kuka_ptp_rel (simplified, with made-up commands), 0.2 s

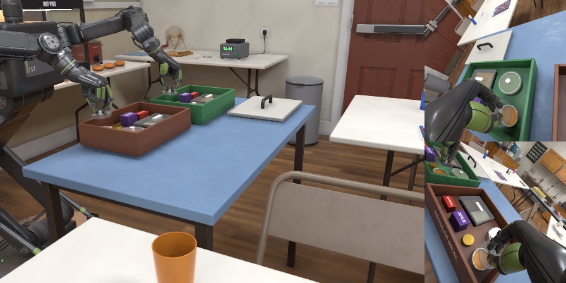R joints 121 65 -121 129 -117 51 -123, 451 -209 113, 9 3 -100, 95 31 10, 6, tips 15 36 124, 24 56 126, 6 58 125, -10 43 56, -22 42 51. L joints 106 27 -104 93 -108 87 -81, 553 123 114, -7 -6 -100, -84 -54 10, 6, tips 14 -36 124, 24 -56 125, 5 -59 125, -10 -43 55, -22 -42 51. Torso joints 318. Base. Camera 1061 -1230 417, -23 91 -34, 97 25 -1

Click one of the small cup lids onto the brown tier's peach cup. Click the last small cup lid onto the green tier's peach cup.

R: PTP_REL {A1 -3.24, A2 1.95, A3 -0.56, A4 2.00, A5 -8.36, A6 -1.87, A7 4.18}
R: GRIP(0.0)
L: PTP_REL {A1 -1.67, A2 0.04, A3 -0.38, A4 -1.07, A5 -0.19, A6 -1.28, A7 -0.04}
L: GRIP(0.0)
